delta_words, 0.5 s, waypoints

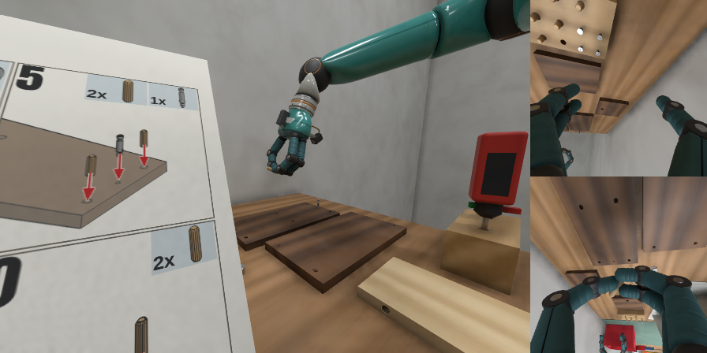R 25 50 405, -37 93 -7, 46 11 -88, 0, tips 0 -9 130, 12 4 129, -12 7 131. L -442 61 230, 30 86 41, -76 -4 65, 101, tips 0 59 145, 12 -58 147, -12 -58 147. Base. Camera 197, 0 14 99, 100 0 0

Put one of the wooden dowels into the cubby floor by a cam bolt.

R right 0 tipaway 0 open 1t500502500i500500500m500495497 L right 0 close 1t500500501i500500499m500500499 B501429500
